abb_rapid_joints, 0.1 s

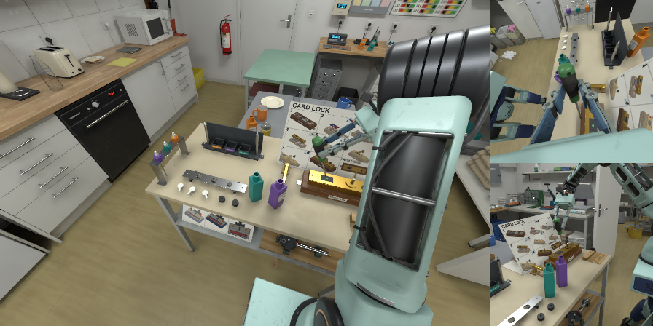R joints -9 37 -37 87 53 100 37, 502 45 270, -18 69 -70, 96 27 1, 33. Torso joints 405. Base. Camera -4 159 681, 65 20 -73, 30 -95 0
MoveAbsJ [-9.3,37.3,-37.3,86.6,53.2,100.0,36.8], vmax, fine, tool0;
g_MoveTo 32.6;
Set_torso [405.2];
Set_base [0.0,0.0,0.0];

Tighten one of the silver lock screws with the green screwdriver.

MoveAbsJ [4.6,50.4,-24.5,67.6,59.8,112.5,41.8], vmax, fine, tool0;
g_MoveTo 0.0;
